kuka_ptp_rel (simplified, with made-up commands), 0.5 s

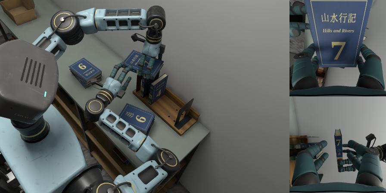R joints 58 7 -85 118 152 87 -102, 459 126 1084, 94 33 1, 1 -5 100, 49, tips 18 -33 131, 19 33 131, -19 33 131, -19 -33 131. L joints 115 13 -104 59 -65 96 64, 554 79 1096, -1 0 -100, 94 34 -1, 100, tips 19 58 132, 19 -58 133, -19 -58 132, -19 58 133. Torso joints 675. Base. Camera 34 -370 1748, 47 41 -78, 72 -69 7

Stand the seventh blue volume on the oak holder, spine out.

R: PTP_REL {A1 -3.53, A2 -1.61, A3 4.49, A4 -4.31, A5 -0.85, A6 -5.23, A7 -3.95}
R: GRIP(50.1)
L: PTP_REL {A1 0.10, A2 0.00, A3 0.04, A4 0.02, A5 0.04, A6 0.08, A7 0.04}
L: GRIP(85.0)
